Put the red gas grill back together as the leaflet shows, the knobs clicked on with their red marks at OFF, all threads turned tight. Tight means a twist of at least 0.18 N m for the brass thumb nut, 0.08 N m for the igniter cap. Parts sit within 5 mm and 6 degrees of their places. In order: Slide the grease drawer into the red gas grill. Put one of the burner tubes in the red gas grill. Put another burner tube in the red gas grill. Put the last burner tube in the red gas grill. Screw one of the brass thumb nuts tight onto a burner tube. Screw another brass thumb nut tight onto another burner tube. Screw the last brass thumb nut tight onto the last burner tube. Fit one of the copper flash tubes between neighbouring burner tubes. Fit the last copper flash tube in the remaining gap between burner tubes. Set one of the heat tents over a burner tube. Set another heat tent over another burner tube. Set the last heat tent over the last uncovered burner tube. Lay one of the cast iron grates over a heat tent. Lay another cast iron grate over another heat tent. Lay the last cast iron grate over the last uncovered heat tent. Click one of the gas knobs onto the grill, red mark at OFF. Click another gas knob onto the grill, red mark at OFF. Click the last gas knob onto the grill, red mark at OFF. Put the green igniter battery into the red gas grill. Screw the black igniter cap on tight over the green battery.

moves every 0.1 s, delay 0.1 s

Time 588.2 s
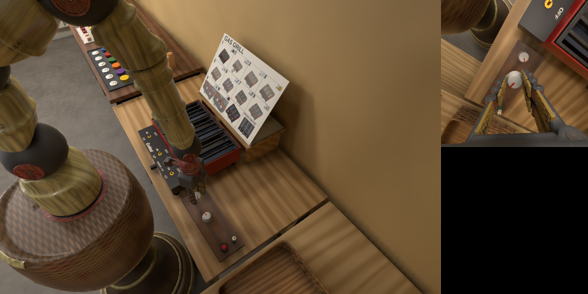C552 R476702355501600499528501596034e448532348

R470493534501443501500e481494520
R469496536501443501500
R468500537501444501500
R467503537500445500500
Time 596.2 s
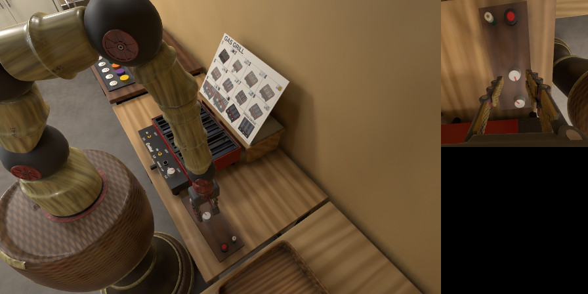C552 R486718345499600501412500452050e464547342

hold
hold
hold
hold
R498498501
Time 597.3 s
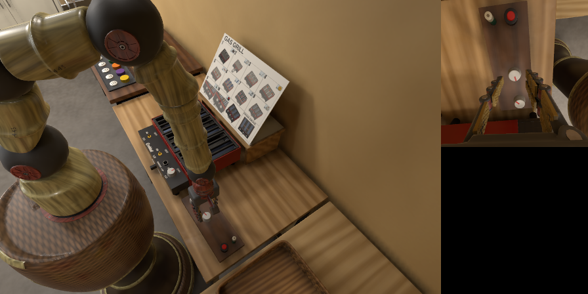C552 R486718345499600500412500452050e464547342

R498504502500486499500
R498506502500488500500
R499507501
R498512500
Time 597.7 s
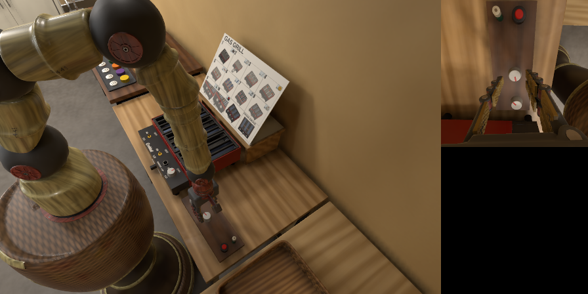C552 R486720346500600500419500441050e465549343

R498516499
R498516499
R499512500
R499508500
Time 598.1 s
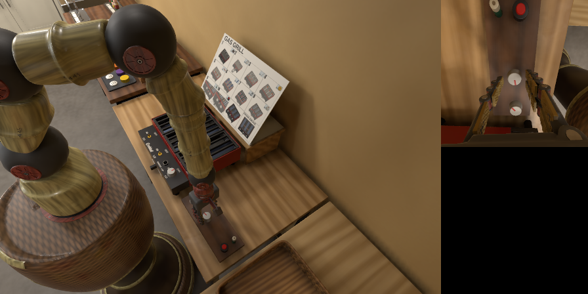C552 R486726345499600500420499441050e468554343

R498504500500500499474
R498501500
R499499500
hold
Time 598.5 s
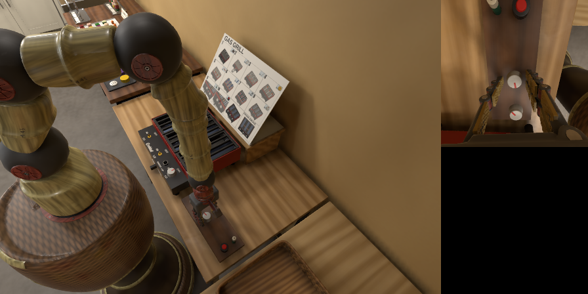C552 R486729346500600500420500441050e470556343

hold
hold
hold
hold
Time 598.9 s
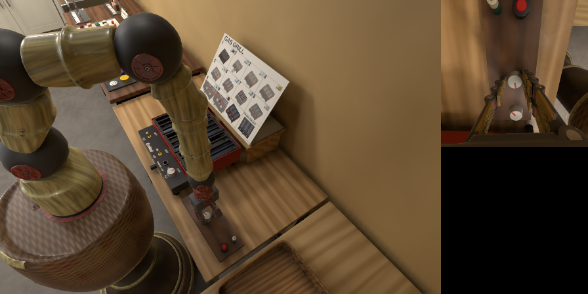C552 R486729346500600500420500441036e470557343

hold
hold
hold
hold
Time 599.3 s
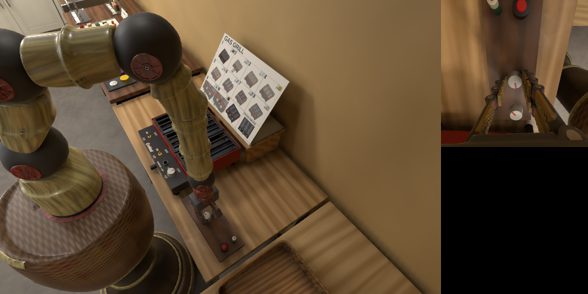C552 R486729346500600500420500441034e470556343

R498488500500503500500
R497476502500508500500
R493459508500515500500
R486450517501522500500
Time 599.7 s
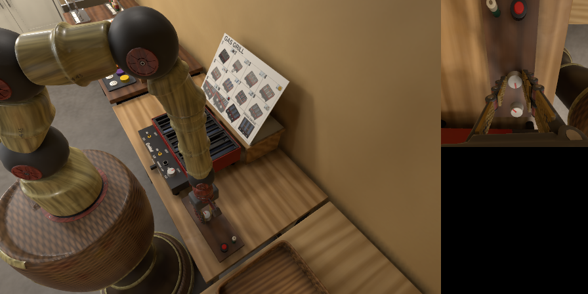C552 R486725346500600500417500444034e467553343

R477447530501529500500
R467453541501534501500
R461463550500538501500
R458471554501540501500
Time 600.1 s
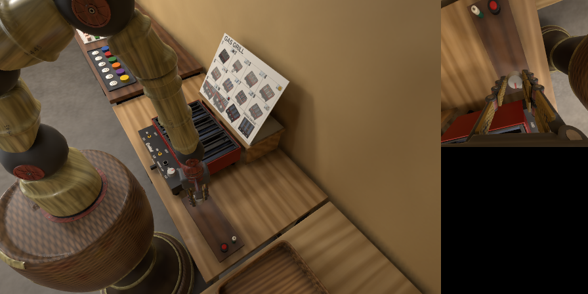C552 R478706356501600500402501478034e452535349

R457479555501541501500
R456484554502540501500
R456488555502540501500
R455490557502540502500
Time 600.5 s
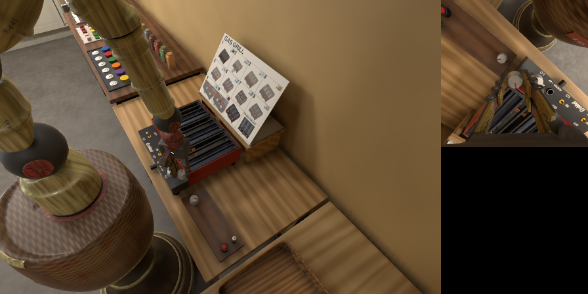C552 R461697377502600499406502533034e436527361

R454495558502539502500
R454501557502536502500
R460510549502530502500
R468517540502524502500
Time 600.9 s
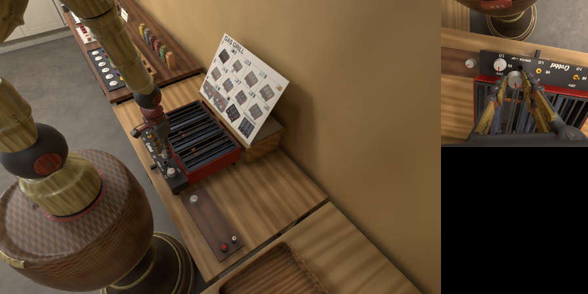C552 R444695399502600499435502576034e423527373

R479522524502517501500
R489522512502512501500
R496515503
hold
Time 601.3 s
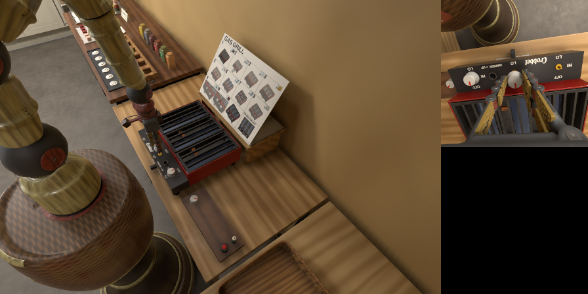C552 R435703411501600499457501590034e421533385

R500499500500501500500
hold
hold
R500499499
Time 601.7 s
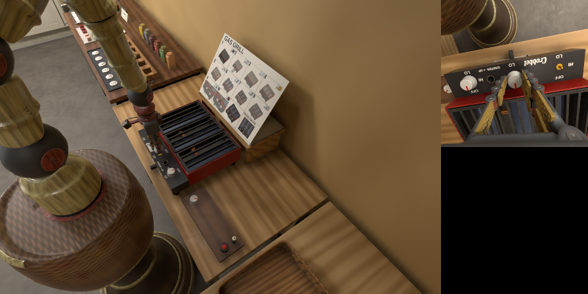C552 R434705411500600500459500591034e421535386

hold
hold
R501499497
hold
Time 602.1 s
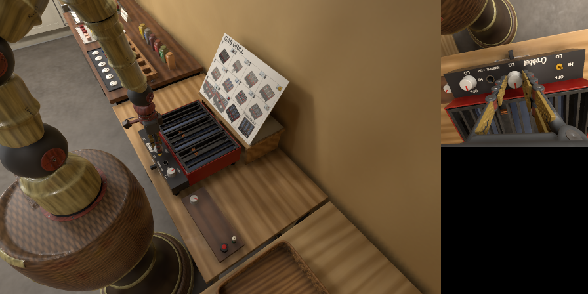C552 R434705411500600500459500591034e422535386

hold
R500498498
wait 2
R500501497501498500500
R500504496501496500500
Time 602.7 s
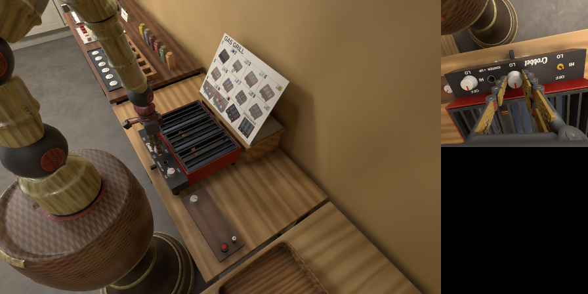C552 R434705411500600500459500591034e422535386

R500505496
R501506498
R500509499
R500512499
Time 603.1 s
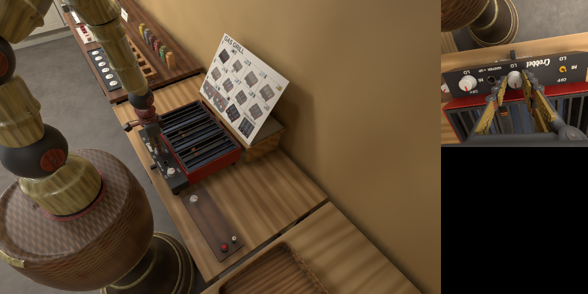C552 R435707410500600500456500590034e423536387

R499510499
R500506498
hold
hold
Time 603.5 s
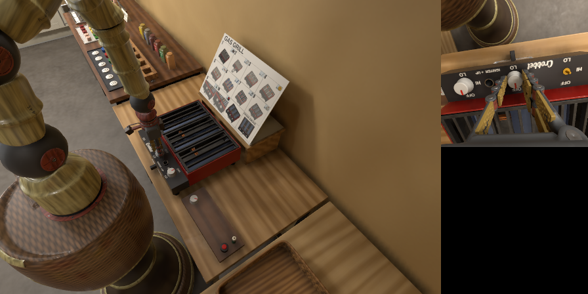C552 R435711410500600500456500590034e424539390

hold
hold
R500504499
R500507499
R500510499
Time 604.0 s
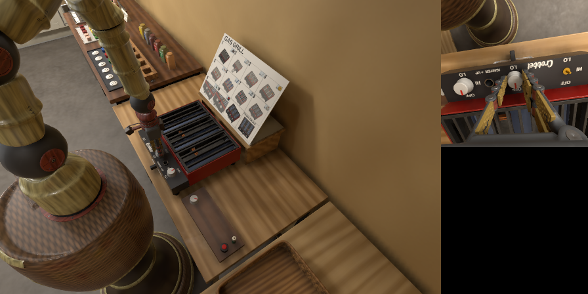C552 R435711410500600500456500590034e424540390

R500512499
R501513498
hold
R500510498
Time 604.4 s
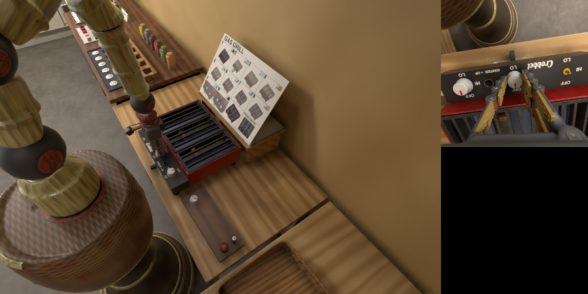C552 R434711410499600501456499590034e425540390

R500505498
R500502498
R500499498
R500498498
